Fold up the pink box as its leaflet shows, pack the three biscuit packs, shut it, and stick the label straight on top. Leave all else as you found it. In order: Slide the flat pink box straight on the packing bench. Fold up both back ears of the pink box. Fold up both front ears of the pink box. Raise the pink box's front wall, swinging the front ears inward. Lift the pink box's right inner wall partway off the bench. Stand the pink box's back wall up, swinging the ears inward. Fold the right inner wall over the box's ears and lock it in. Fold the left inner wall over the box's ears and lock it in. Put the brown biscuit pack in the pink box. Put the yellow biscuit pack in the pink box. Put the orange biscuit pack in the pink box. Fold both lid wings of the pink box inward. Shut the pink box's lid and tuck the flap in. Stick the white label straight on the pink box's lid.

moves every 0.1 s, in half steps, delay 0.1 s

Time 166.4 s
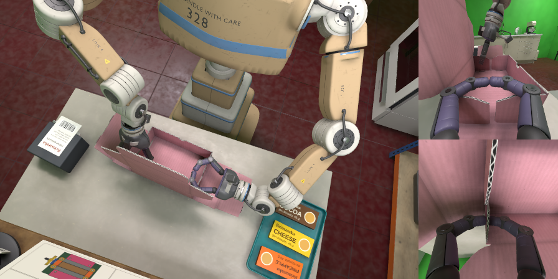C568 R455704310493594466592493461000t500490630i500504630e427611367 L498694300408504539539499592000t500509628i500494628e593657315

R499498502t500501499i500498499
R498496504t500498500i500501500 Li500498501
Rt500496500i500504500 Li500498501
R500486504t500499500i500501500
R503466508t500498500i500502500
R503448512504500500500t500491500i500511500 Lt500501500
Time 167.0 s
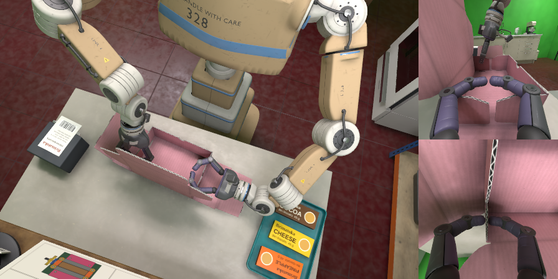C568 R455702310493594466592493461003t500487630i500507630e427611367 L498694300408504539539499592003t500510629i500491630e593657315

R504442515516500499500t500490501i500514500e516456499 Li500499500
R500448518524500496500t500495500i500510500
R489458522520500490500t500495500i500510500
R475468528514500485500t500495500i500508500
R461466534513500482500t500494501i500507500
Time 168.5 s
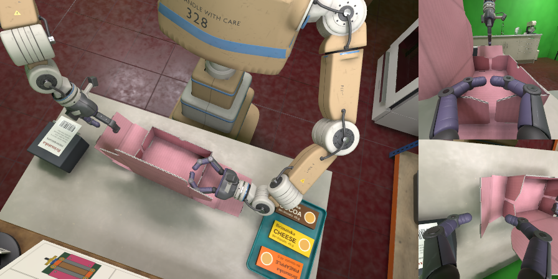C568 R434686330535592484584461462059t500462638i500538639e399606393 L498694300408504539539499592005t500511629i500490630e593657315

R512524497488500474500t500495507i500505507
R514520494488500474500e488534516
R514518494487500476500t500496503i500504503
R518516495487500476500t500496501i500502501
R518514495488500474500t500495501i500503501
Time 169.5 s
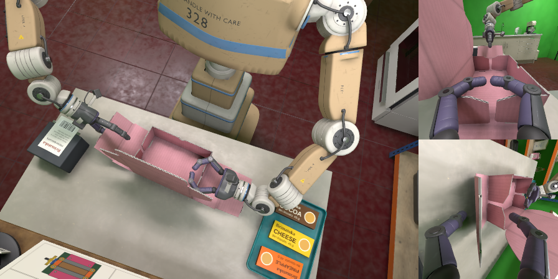C568 R442696327570564469558423474079t500451646i500547646e393625402 L497694300408504539539499592005t500511629i500490630e593657315

hold
hold
hold
R507482499496498494500
R513468495495498488500
R516462494495500488500
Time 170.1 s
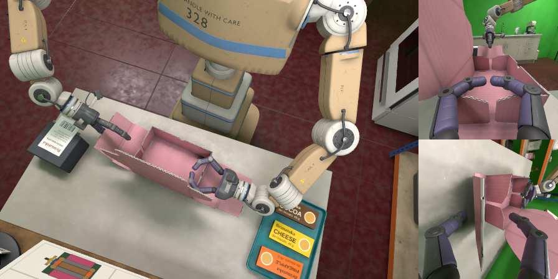C568 R443696327573560467555420476080t500451646i500548646e393627403 L497694300408504539539499592005t500511629i500490630e593657315

R519462494495500488500
R521462493495500488500
R525464490494500486500
R525468490492500480500t500501500
R522474491488500474500
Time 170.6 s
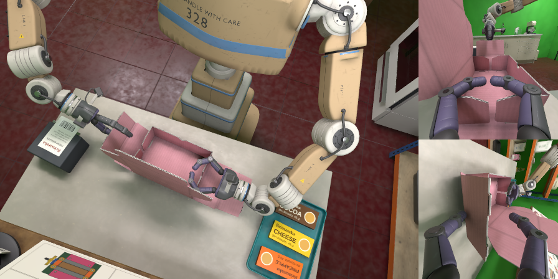C568 R447686324579550465546413480080t500451646i500548646e392628404 L497694300408504539539499592005t500511629i500490630e593657315

R519480494485500471500
R515486496484500468500
R511494496485500466500t500502500
R511502496484500468500
R512514497489500477500
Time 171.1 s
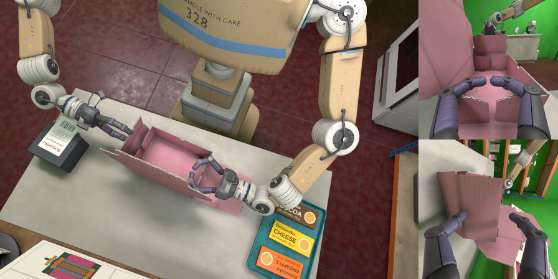C568 R452681322589523461521403490079t500452646i500548646e394638406 L497694300408504539539499592005t500511629i500490630e593657315

R515524496494500486500
R512518497t500498500
R507506499499502497500t500497501
Rt500497501
R504498502
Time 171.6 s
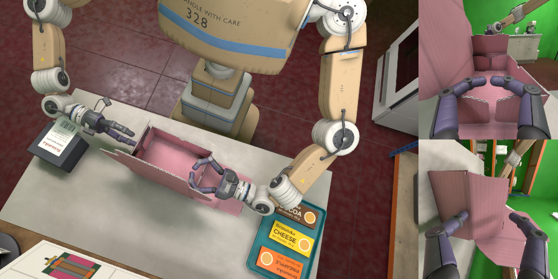C568 R454685321591511460510401495078t500453646i500548646e398646404 L497694300408504539539499592005t500511629i500490630e593657315

Rt500503500i500496500
R504500500t500505499i500491500
R504504500t500512499i500482499
R504506500499500502500t500520498i500472496
R507508499500500504500t500521497i500473493
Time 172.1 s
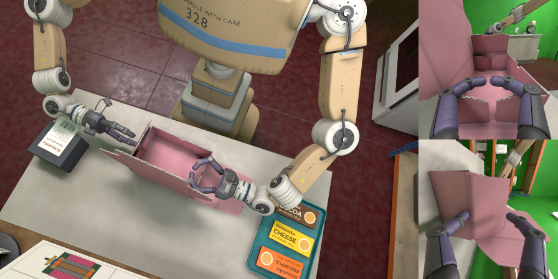C568 R454686321591511459510401495065t500457646i500539646e398646404 L497694300408504539539499592005t500511629i500490630e593657315

R512510499500500513500t500517496i500479492
R517512497500500522500t500508497i500492495
R518512495500500531500t500487498i500514493
R521514494500502540500t500490490i500516492e489456486
R521518494500504545500t500485487i500518495e491454487
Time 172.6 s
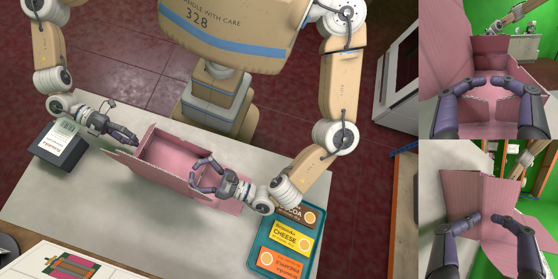C568 R457690320588524459524403495023t500475642i500515637e397643403 L497694300408504539539499592005t500511629i500490630e593657315

R520522492500506545500t500491490i500508497e495462487
R518522491501508547500t500500496i500505499
R516522490500508549500t500505502i500498499
R512520490500510549500t500505506i500491498
R510518489502514550500t500505505i500487497
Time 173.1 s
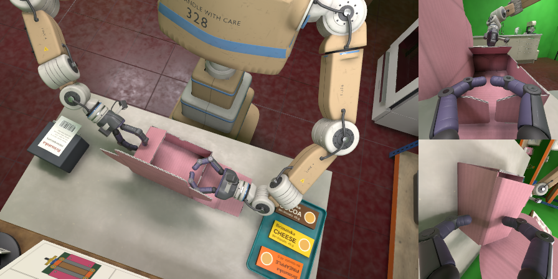C568 R460696318569557455561421493049t500465630i500531630e396633399 L497694300408504539539499592005t500511629i500489630e593657315

R509520491505516554500t500501503i500492499
R508522493507520559500
R506524492506522561500i500495500e561464412
R504522493506524561500t500502496
R502522492508528562500t500503495
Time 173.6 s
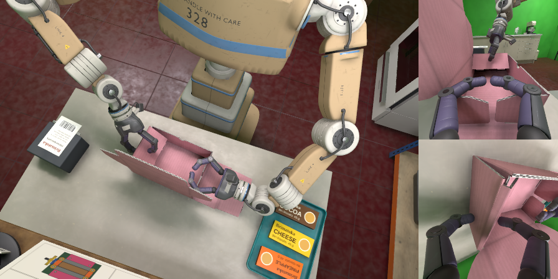C568 R461702316528582450588458480039t500468636i500523629e403625385 L498694300408504539539499592005t500511629i500489630e593657315

R497522492509530558500t500503495i500495499
R494520495506528552500t500503497i500494499
R492518498503524544500t500505497i500491498e624502442
R493514501498516528500t500506498i500491498e586498466
R494506504494506513500t500506498i500492498e537498487
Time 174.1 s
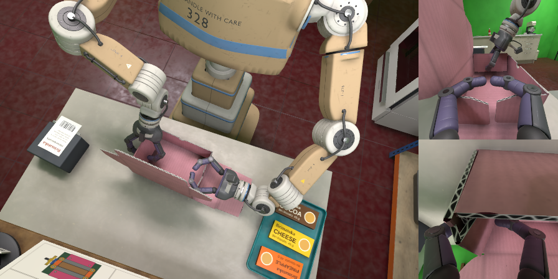C568 R459708314476586454591503458028t500473629i500517628e434622364 L498694300408504539539499592005t500511629i500489630e593657315

R495504506492500503500t500505499i500492498
R496502505494498499500t500505499i500491498
R496500505495496496500t500505499i500490497
R497498505495492491500t500506499i500489496
R496498505493488483500t500507499i500487495
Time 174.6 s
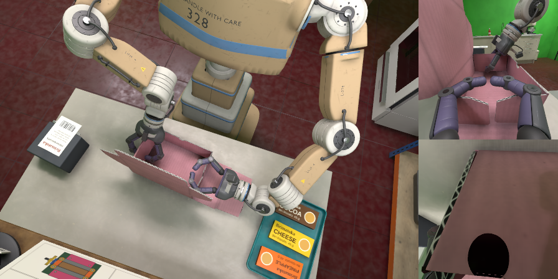C568 R458709314471582450590505457015t500480628i500512628e437622363 L498694300408504539539499592005t500511629i500489630e593657315

R494496504492484476500t500507498i500486493
R494496504490482475500t500508498i500485492
R493494501489482477500t500508498i500483490
R494494504493490488500t500508498i500482489
R494496504499500497500t500509497i500481487
